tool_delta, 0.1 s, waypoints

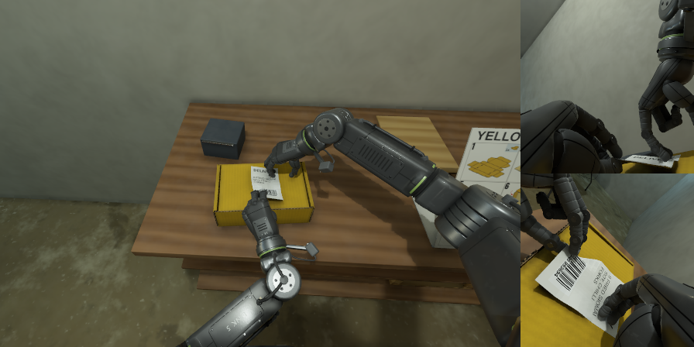R 59 511 422, 1 100 9, -99 0 13, 35, tips 13 15 104, 20 63 105, 5 63 105, -8 34 56, -18 33 50. L 6 500 339, -3 43 90, 45 81 -37, 0, tips 13 -34 104, 20 -43 104, 4 -44 105, -9 -36 47, -18 -35 43. Base. Head 0 50. Camera 1420, 0 77 64, 100 0 0

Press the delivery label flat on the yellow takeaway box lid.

R501499506502500500501t500500500i500504501m500500500r500500500l501500500 L500500500500500500502t500502499i500497501m500496500r501501500l501502500 B500500500 E502500
